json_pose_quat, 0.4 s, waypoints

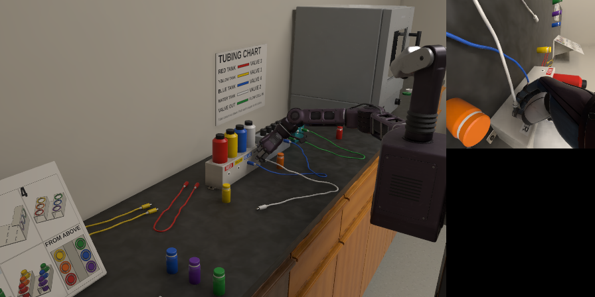R 628 -298 55, 64 -13 -75, 0 98 -17, 8, tips 12 31 104, 21 52 106, 4 51 105, -9 36 47, -18 35 42. Base. Camera -102 1035 653, 53 -77 -35, -83 -56 1
{"arm": {"position": [0.628, -0.298, 0.055], "rotation": [0.342, -0.031, 0.936, -0.081], "gripper": 0.008, "thumb": [0.012, 0.031, 0.104], "index": [0.021, 0.052, 0.106], "middle": [0.004, 0.051, 0.105], "ring": [-0.009, 0.036, 0.047], "little": [-0.018, 0.035, 0.042]}, "base": [0.000, 0.000, 0.000]}

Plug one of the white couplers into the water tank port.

{"arm": {"position": [0.625, -0.297, 0.065], "rotation": [0.341, -0.031, 0.936, -0.081], "gripper": 0.034, "thumb": [0.013, 0.015, 0.104], "index": [0.020, 0.061, 0.105], "middle": [0.006, 0.061, 0.105], "ring": [-0.009, 0.034, 0.052], "little": [-0.018, 0.034, 0.045]}}
